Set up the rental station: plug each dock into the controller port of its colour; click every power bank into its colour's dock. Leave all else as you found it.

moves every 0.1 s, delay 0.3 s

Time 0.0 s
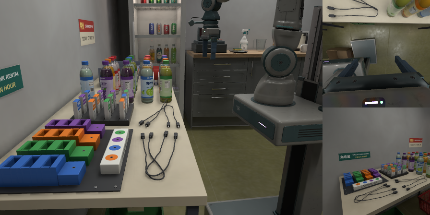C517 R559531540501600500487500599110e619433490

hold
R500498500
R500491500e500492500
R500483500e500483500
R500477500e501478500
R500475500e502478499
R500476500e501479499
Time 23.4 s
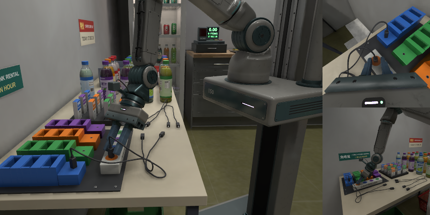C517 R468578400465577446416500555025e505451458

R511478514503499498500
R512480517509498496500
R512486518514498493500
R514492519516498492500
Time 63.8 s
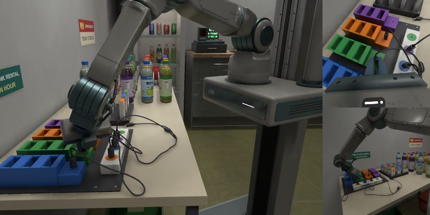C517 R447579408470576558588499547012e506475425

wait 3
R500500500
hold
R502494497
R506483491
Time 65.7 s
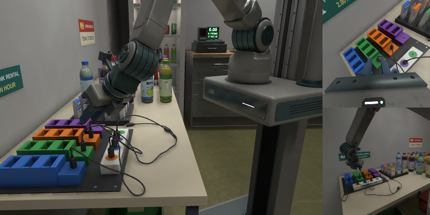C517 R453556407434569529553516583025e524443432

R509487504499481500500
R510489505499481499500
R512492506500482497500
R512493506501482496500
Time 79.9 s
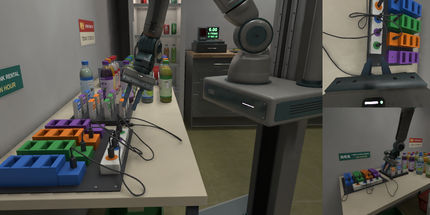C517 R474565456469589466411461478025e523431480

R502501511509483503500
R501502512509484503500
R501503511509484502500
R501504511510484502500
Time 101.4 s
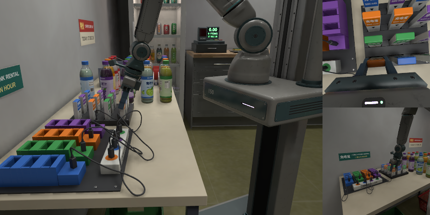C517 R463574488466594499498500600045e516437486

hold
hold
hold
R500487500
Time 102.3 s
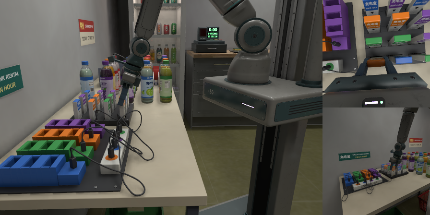C517 R463566488466594499498500600045e524431488

R484467483
R476482473
R469495466
R466502462
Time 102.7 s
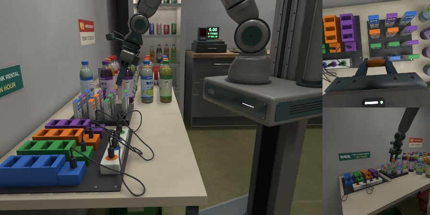C517 R461546486466594499498500600045e536423490

R465505461
R465506461
R466506462e474519481
R466505462e475521481
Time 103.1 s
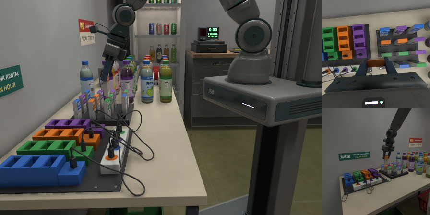C517 R447544471466594499498500600045e527428481

R466505462e476523480
R466505462e476525479
R466505461e476526479
R466506462e477529479
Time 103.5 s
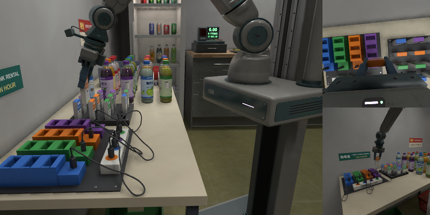C517 R432547455466594499498500600045e516437472

R467510464e477533478
R471515467e479534479
R480520478e483529485
R490522489e489521491
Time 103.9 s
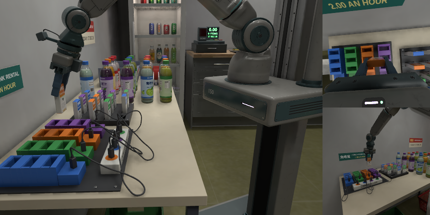C517 R417550439466594500498500600045e505450463

R497514497e495510496
Re499502498
hold
hold
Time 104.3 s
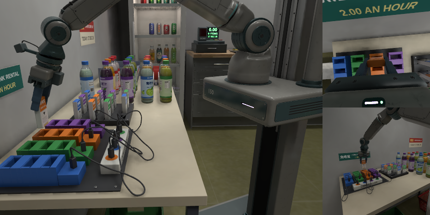C517 R409558430466594500498500600045e500459458

R500507500
R500514500
R500519500
R500520500
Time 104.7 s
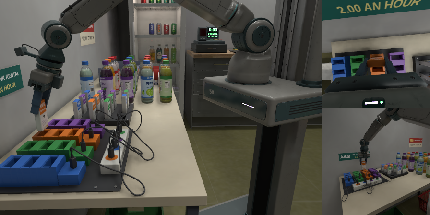C517 R409559430466594499498500600045e500460458

R500521500
R500522500
R500520500
R501516500
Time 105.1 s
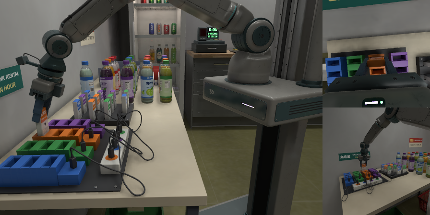C517 R409567430466594499498500600045e498465457

R500514500
R500513500
R500506500
R500500500
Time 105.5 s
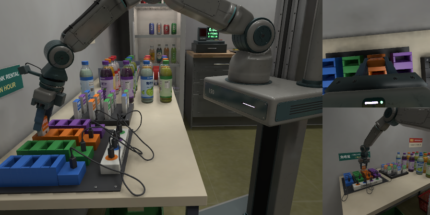C517 R409572430465594499498500600046e497467456

R500498500
hold
hold
R500498500500500499519
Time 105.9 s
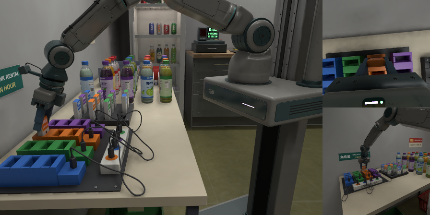C517 R409572430465594500498500600045e497466456

hold
hold
hold
R501494501
R501481500
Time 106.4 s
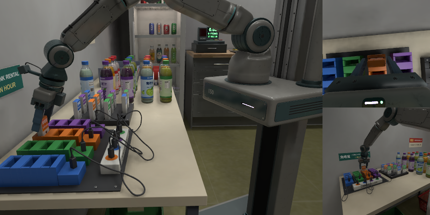C517 R409571430465594500498500600064e497466456

R502468503e508481509
R505458508e512473513
R510456516e516467516
R516461524
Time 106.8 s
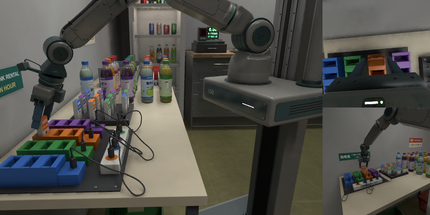C517 R409566430466594499498500600064e499462458

R521474532
R525489539
R528501543
R528505544
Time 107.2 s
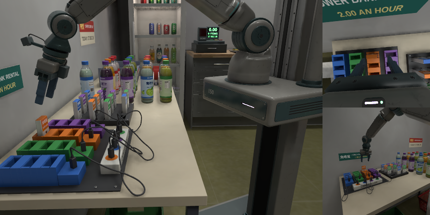C517 R414549438465594499498500600064e507447466

R528506543
R528507543
R528508543
R528510542
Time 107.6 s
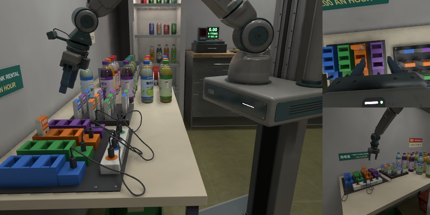C517 R427548457465594499498500600064e515438476

R527515540
R525522538
R520524532
R515522523
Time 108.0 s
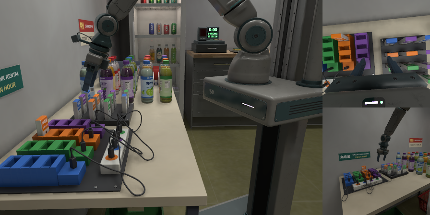C517 R439552475466594499498500600064e520434485

R509515513
R504507505
hold
hold
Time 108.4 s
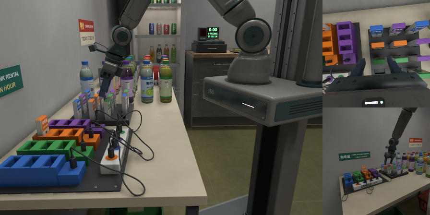C517 R447562487466594499498500600064e519436491

hold
R499511500
R499522500
R499526500
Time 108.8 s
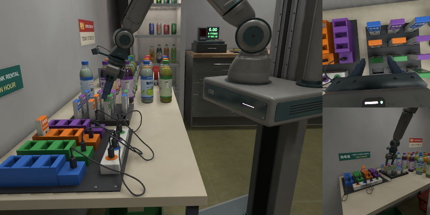C517 R448563488466594499498500600064e519436491

R500522500
R501513500
R500505500
hold
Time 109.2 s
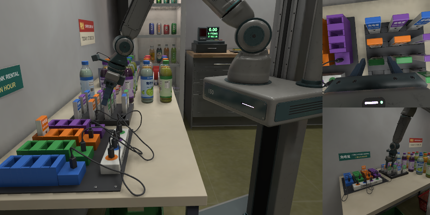C517 R447572488466594499498500600064e512442489

R500499500500500500460
R500500500500500500460
R500500500500500500460
R500500500500500500490
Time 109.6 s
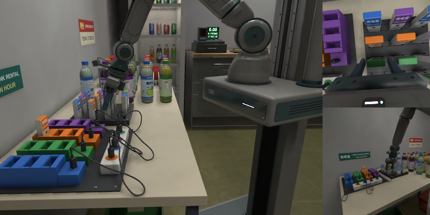C517 R447574488466594499498500600064e512442489

R500500500500500500490
R500500500500500500490
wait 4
R500486500
R500471500
R500457500
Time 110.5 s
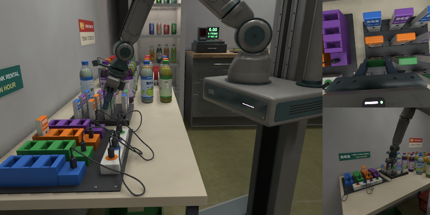C517 R448574488466594499498500600045e512442489

R500450500
R498448495e531476508
R495451488e525481502
R488465475e511490490
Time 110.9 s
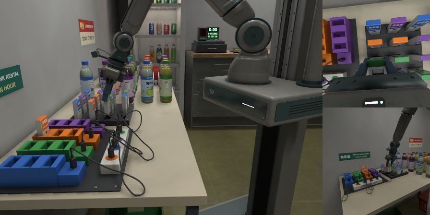C517 R447560488466594499498500600045e522433491

R482480462e496499480
R478492453e487505474
R477497451e483509473
R477499451e481512473
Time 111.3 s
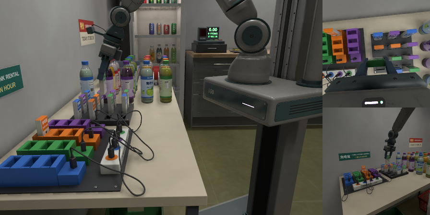C517 R444542480466594499498500600045e528428488

R477499450e482514473
R477499450e482516473
R477499450e482517473
R477499451e482519473
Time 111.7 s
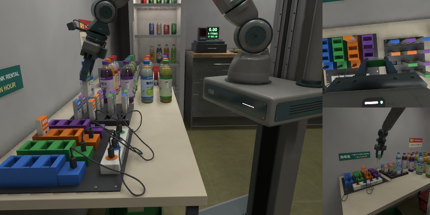C517 R434541459466594500498500600045e520433476

R477499451e483521472
R477499451e483524472
R477499450e483527472
R478503452
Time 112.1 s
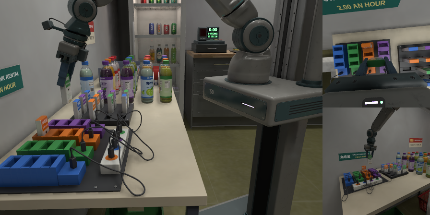C517 R423541437466594500498499600045e512441464

R480509455
R485523467
R490535480
R495537491
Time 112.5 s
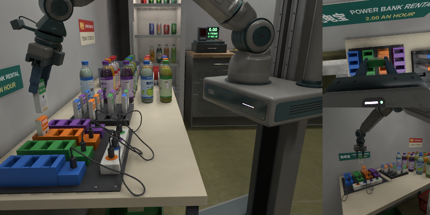C517 R413542416466594500498499600045e504455452

R499530498
R501516501
hold
hold
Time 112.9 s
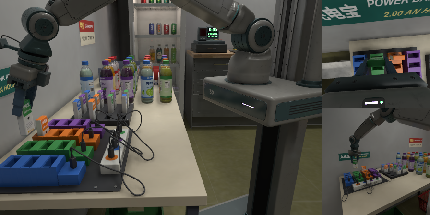C517 R409556408466594500498499600045e500466446

R500507499
R499515499
R499520500
R500520500
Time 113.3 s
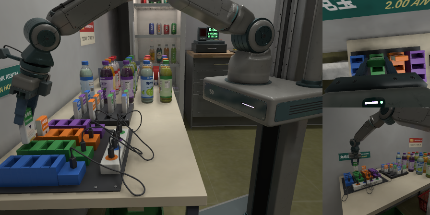C517 R409558408466594500498500600045e500467446

R501521500
R500521500
R500520501
R500515501
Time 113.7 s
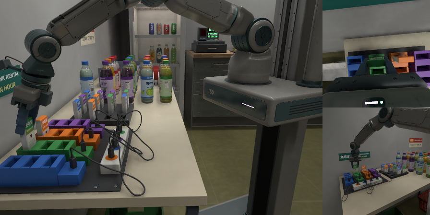C517 R409567408466594500498500600045e498472445

R500514500
R500513500
R500506500
R500500500
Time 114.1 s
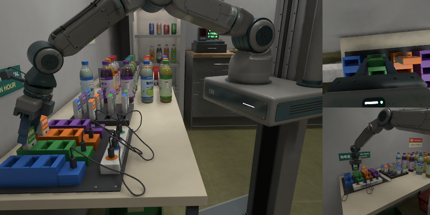C517 R409572408465594500498500600046e497474444

R500498500
hold
hold
R500498500500500499519
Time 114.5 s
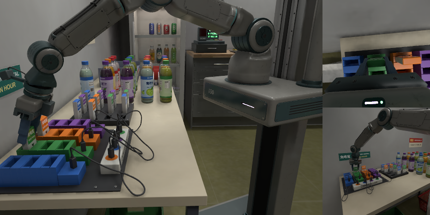C517 R409572408465594500498500600045e498473444

hold
hold
hold
R500493501
R500480501
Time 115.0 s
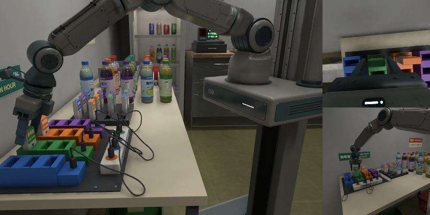C517 R409571408466594500498500600064e498473444

R502473506
R505475515e505477514
R508482528e506473521
R511489541e507471527
